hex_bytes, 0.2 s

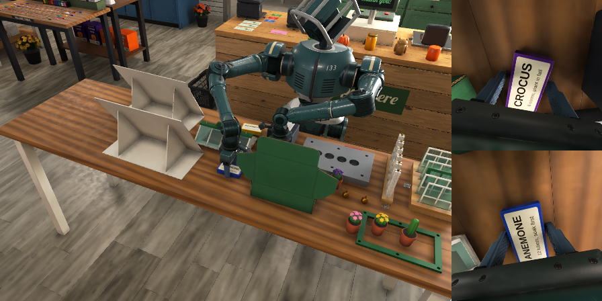R 19 946 1076, 2 100 0, -40 1 -91, 65. L 222 944 1158, 0 100 0, 73 0 68, 71. Base. Camera 960, 0 62 79, 100 0 0

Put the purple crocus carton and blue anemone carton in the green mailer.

8058008008008008006C08008008008008008005D2800800800
